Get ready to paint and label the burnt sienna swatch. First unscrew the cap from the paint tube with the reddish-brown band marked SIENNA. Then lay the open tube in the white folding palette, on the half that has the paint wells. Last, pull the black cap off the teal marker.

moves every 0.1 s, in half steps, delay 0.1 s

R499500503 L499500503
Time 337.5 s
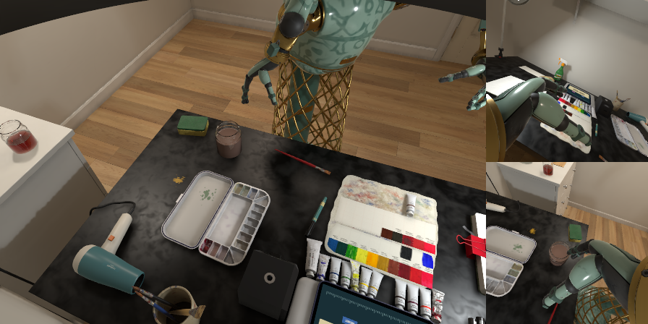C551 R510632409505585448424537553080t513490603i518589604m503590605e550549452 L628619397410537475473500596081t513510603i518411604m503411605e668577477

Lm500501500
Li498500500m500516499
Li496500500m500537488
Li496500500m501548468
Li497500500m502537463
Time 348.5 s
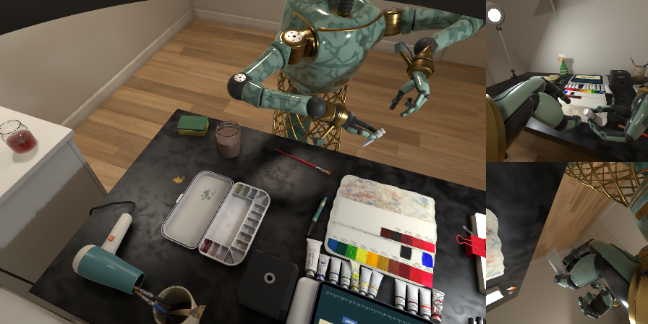C551 R590658400585516450535554577014t513524605i518551605m503551606e497631424 L605642408439570464470522593017t513482604i513440605m505463562e672612476

R499500509480492497500 L491510499
hold
hold
hold
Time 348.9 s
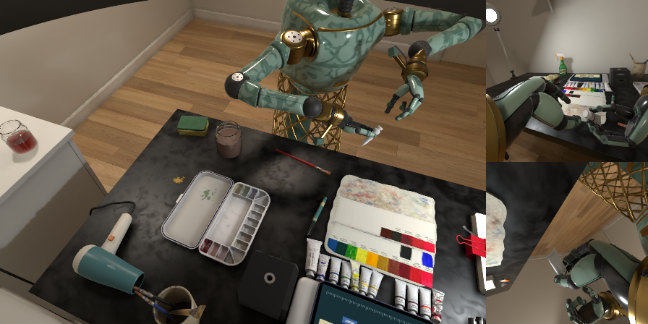C551 R590658401588508453532563571014t513524605i518551605m503551606e495631426 L603644407440571464471523593017t513482604i513440605m505463562e671613472

hold
hold
R503500501
R504500500 L505500502
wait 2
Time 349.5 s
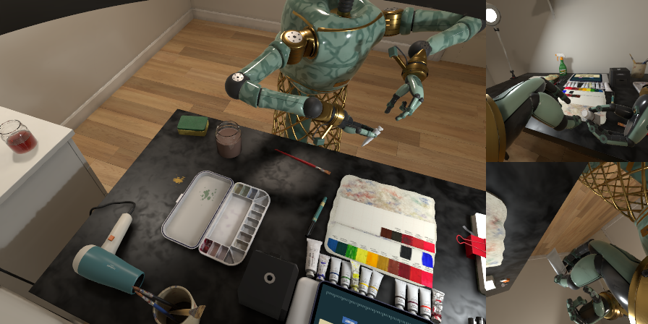C551 R590658401588509453532563571014t513524605i518551605m503551606e496631425 L603644407440571464471523593017t513482604i513440605m505463562e671613472

hold
L493508499t500499500
L488514492502500499500t500495499i500504499m500500499
L485516489504502498500t500498500i500501500m499500500
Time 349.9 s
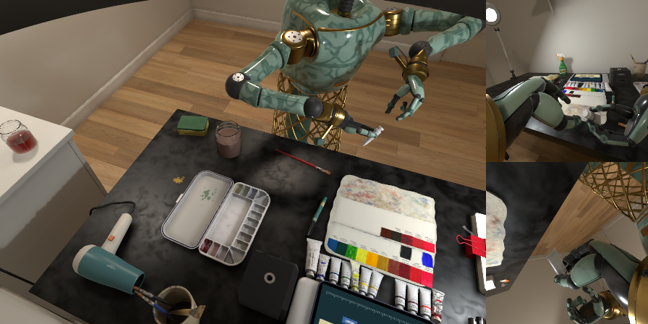C551 R590658401588509453532563571014t513524605i518551605m503551606e496631425 L603645407440571464471523593017t513482604i513440605m505463562e670613472

L482520488t500496500i500503500m500500499
L482522488502502499500t500492499i501507499m500500498
L484520492502502499500t500499500i500501500m500500501
L485518495502502499500t500503501i500498501
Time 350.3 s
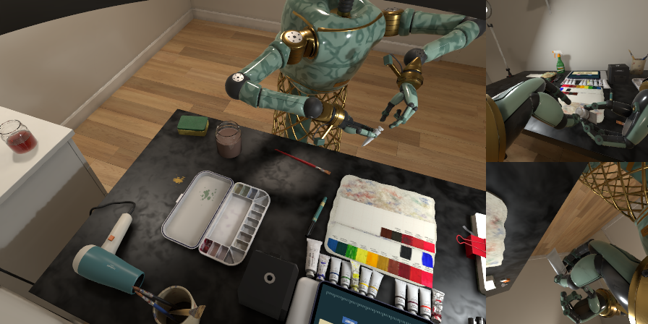C551 R590658401588509453532563571014t513524605i518551605m503551606e496631425 L599649404440573466472521594011t513477604i513443605m505464561e667615466

L488514496t500505501
L493510499
L496506500
Lt500501500e501512497
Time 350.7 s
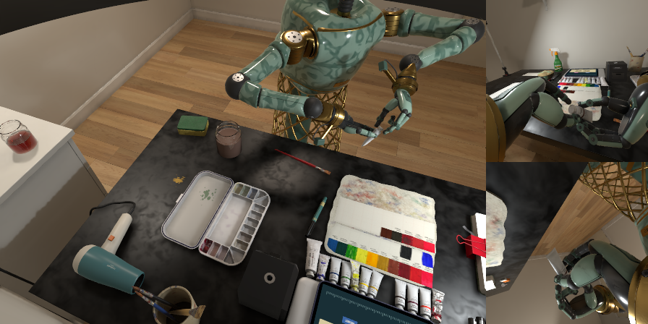C551 R590658401588509453532563571014t513524605i518551605m503551606e496631425 L596653402440573468473520594014t513479605i513441606m505464563e665616463

L501500502
hold
hold
L502498506
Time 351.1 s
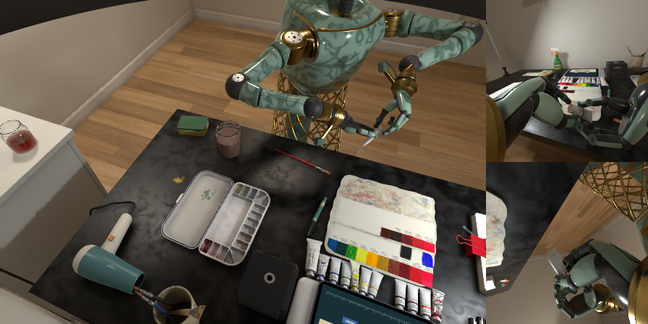C551 R590658401588509453532563571014t513524605i518551605m503551606e496631425 L596653402440573468473520594015t513480605i513441606m505464563e665618463

L503496507
L502496506
hold
hold
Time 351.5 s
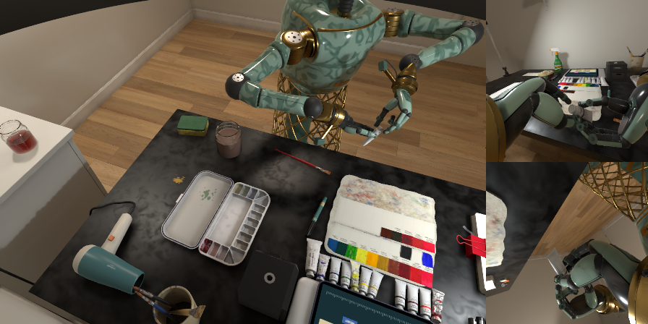C551 R590658401588509453532563571014t513524605i518551605m503551606e496631425 L596652402440573468473520594015t513480605i513441606m505464563e665617464

Lt500495500i500506500
Lt500494500
L499498503i500507500
Lt500495500i500507500
Lt500495500i501507500
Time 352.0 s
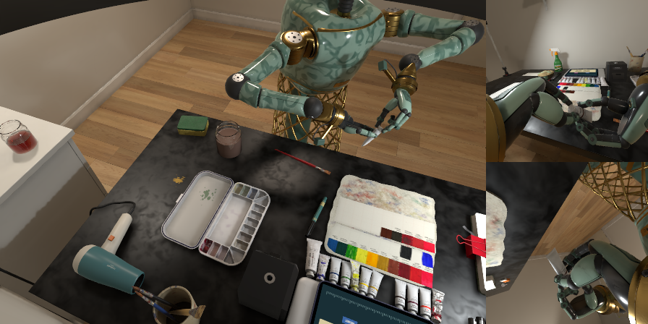C551 R590658401588509453532563571014t513524605i518551605m503551606e496631425 L596652402440573468473520594007t513475605i513447606m505464563e665617463

Lt500499499i500503499
Lt501492497i502509496m500500499
Lt501485494i502515493m500500497
Lt502480493i503519492
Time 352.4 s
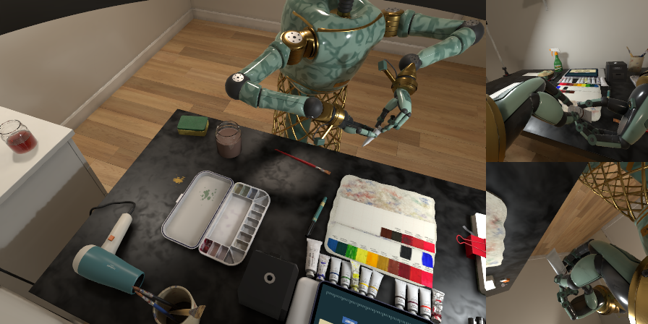C551 R590658401588509453532563571014t512524605i517551605m503551606e496631425 L596652402440573468473520594004t513474604i514450605m505463562e665617463

Li503517493m500500497
Lm500500497
hold
Lm500500497
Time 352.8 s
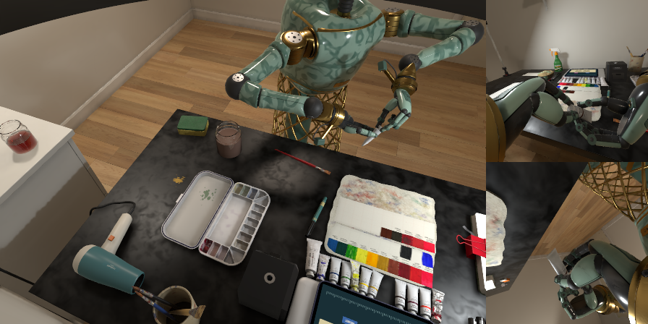C551 R590658401588509453532563571014t512524605i517551605m503551606e496631425 L596652402440573468473520594002t512472604i516451605m505463558e665617463

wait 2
Lt503483493m500500498
Rt502515496
L502498506
L502496506t504483494m500500498
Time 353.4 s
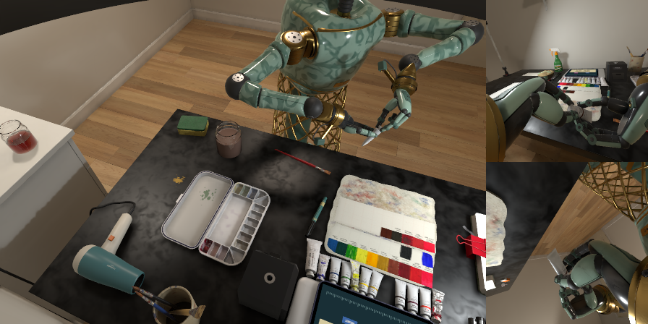C551 R590658401588509453532563571014t512524605i517551605m503551606e496631425 L596652402440573468473520594002t513472604i516451605m505463555e665617463

hold
hold
L502498504i501518492m500499499
L502498504501498502500
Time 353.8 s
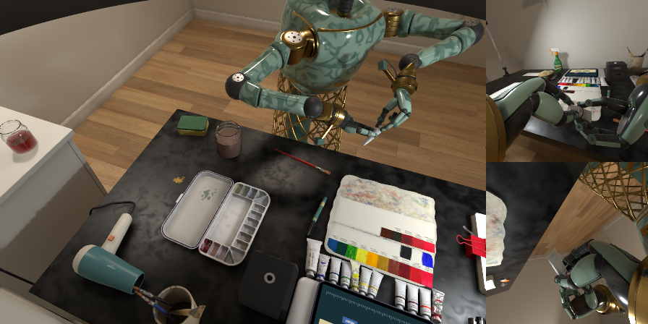C551 R590658401588508453532563571014t512524605i517551605m503551606e496631425 L596652402440573468473520594002t514472604i516451605m505463553e665617463

L502498504509490505500
L502498504516482507500i503517493
R501500502 L502498504517478510500
L502498504517478510500
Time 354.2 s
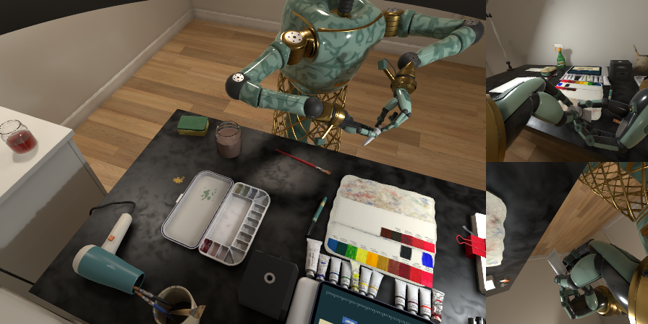C551 R591658401588509453532563571014t512524605i517550605m503551606e496631425 L596652402440573468466513593003t513473604i513451605m505462553e664616462

L503500503519478510500
L504500505519478510500
Rt503516495
L502498504503496501500
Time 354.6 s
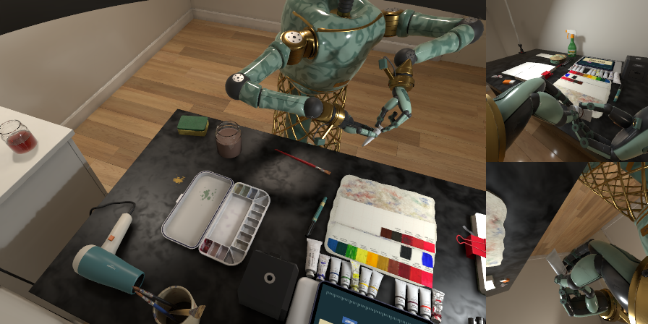C551 R591658401588509453532563571014t512524605i517550605m503551606e496631425 L596652403440573468450497586003t513472604i513451605m505462553e661613460

hold
hold
L502500504509490505500
L502500504517480510500
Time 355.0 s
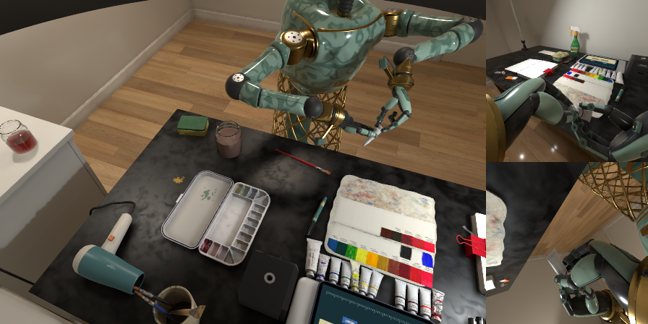C551 R591658401588509453532563571014t512524605i517550605m503551606e496631425 L596652402440573468449496586003t514472604i513451605m505462553e661613460

R501500502 L502498504520476511500
L502498504520474511500
L502498506522474511500
L502498506519478510500
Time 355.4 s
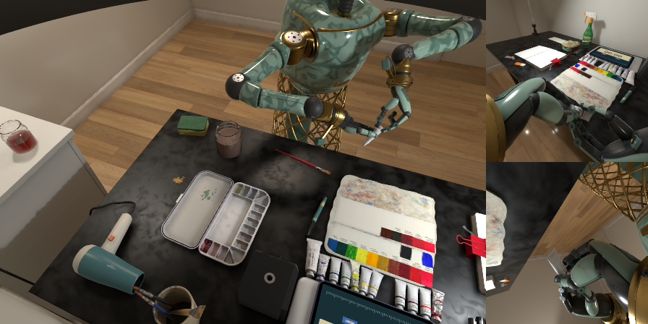C551 R591658401588509453532563571014t512524605i517550605m503551606e496631425 L596652402440573467436480574003t515472604i513451605m505462553e657611458

L502498504511486506500
Lt500483493
hold
hold
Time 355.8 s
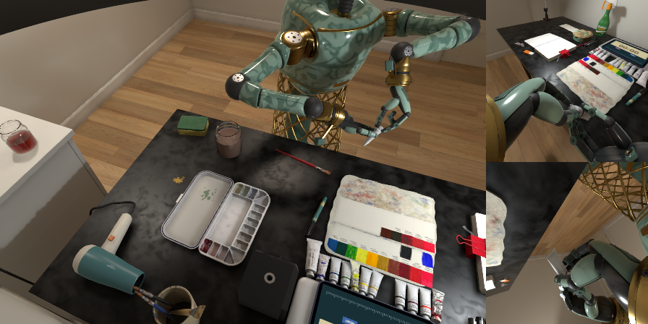C551 R591658401588509453532563571014t512524605i517550605m503551606e496631425 L596652403440573468429470564003t515472604i513451605m505462553e655610456

L502498504505494502500
L502498504509488505500
L502498504506492504500
hold
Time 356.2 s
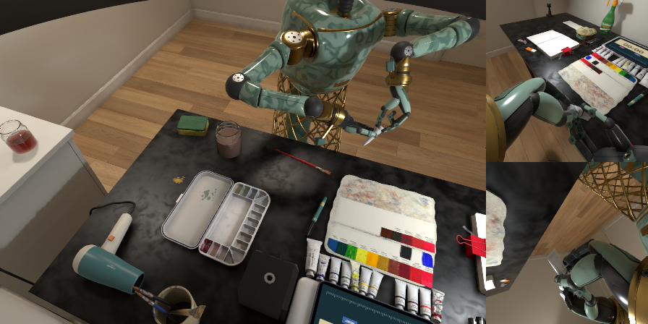C551 R591658401588509453532563571014t512524605i517550605m503551606e496631425 L596652403440573467427466559003t514472604i513450605m505462553e654610456

hold
L502500506509488507500t501484494i503517493
L502500504522474513500t500486495i502516494e487506488
L502498504532462515500t500487495i502515494
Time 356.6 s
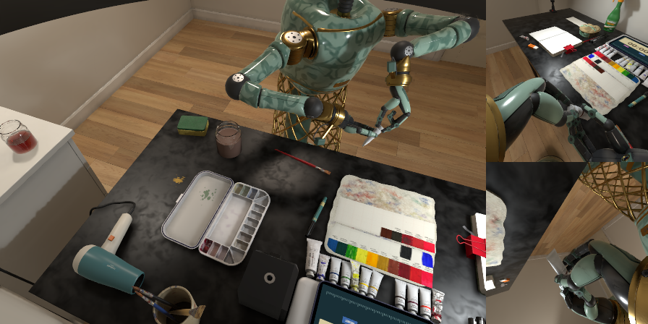C551 R591658401588509453532563571014t512524605i517550605m503551606e496631425 L596652403440573467425463555003t514472604i514450605m505462553e654610455

L502498504538456519500t501488496i502514495
L502498504539452523500t500489496i502513495
Rt504515496 L502498506539450523500
L502498506541450522500
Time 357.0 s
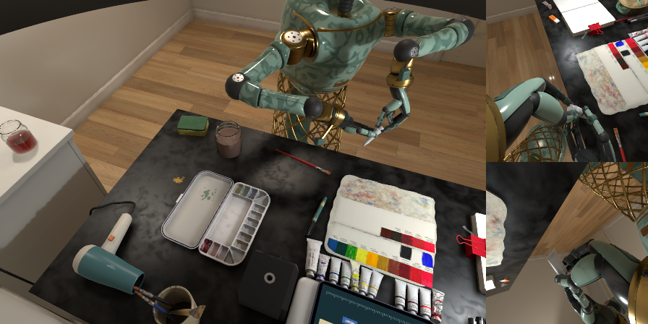C551 R590658401588509453532563571014t512524605i517550605m503551606e496631425 L596652403440573468420442516003t514472604i514450605m505462553e648610452

L502498504541448522500t500489497
L502498504544446523500i502512496
L502498504545444525500
L502498504545444525500
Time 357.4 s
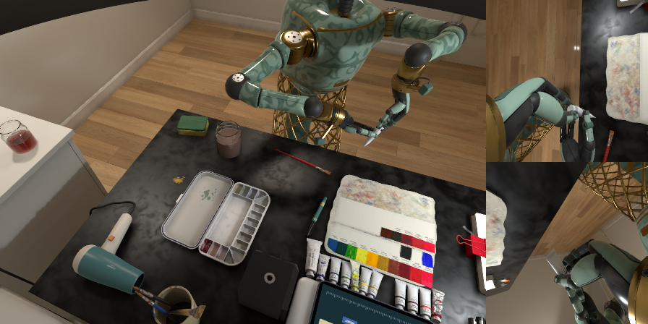C551 R591657401588509453532563571014t513524605i517550605m503550606e496631425 L596652403440573468435432466004t514473604i513451605m505462553e643611449

L502498506545444525500
L502498506547444524500
L502498504547444524500
L502498504545444525500
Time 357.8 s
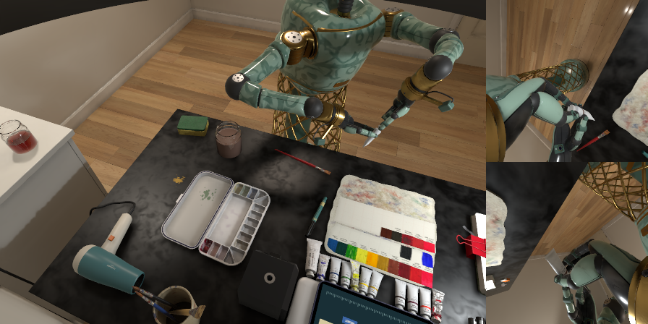C551 R591657401588509453532563571014t513524605i517550605m503550605e496631425 L596652403440573468478446419004t514473604i513451605m505462553e637616446

L502498506545444525500
L502498506545444525500
L502498506547444524500
L502498506547442524500
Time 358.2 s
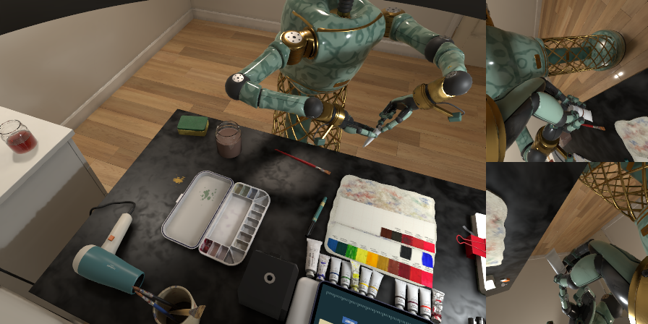C551 R591657401588509453532563571014t513524605i517550605m503550605e496631425 L596652402440573468518474405004t513473604i513451605m505462553e638619446

L502498506545442525500
L502498506545444525500
L502498506547444524500
L502498506547444526500
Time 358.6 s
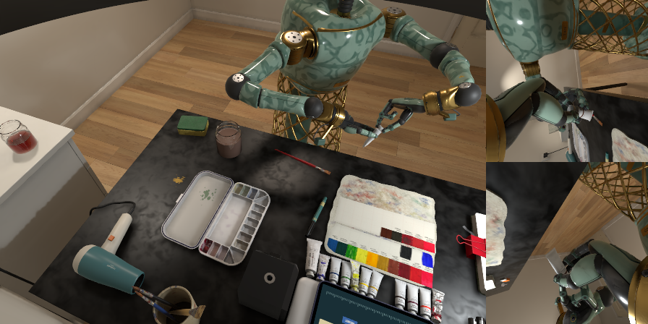C551 R591657401588509453532563571013t514524605i517550605m503550605e496631425 L596652402440573468562518424004t513473604i513451605m505462553e649628450

L502498506545442527500
Rt501515495m501496498 L502498506545442525500e550536538
L502498506547444524500e543538541
L502498504545444525500
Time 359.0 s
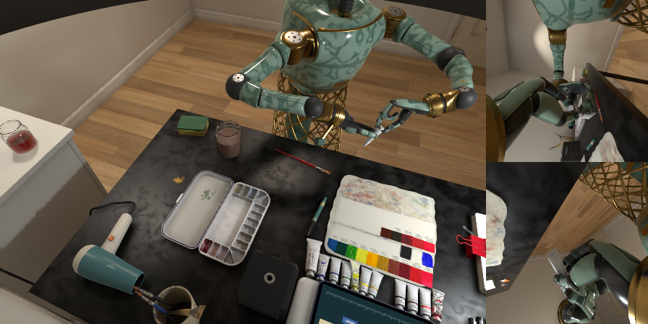C551 R591658401588509453532563571013t514524605i517550605m503550605e496631425 L596652402440573468579548462004t513473604i513451605m505462553e658634456

L502498504545442525500
L502498504547442524500
L502498506545446525500
L502498506537454522500
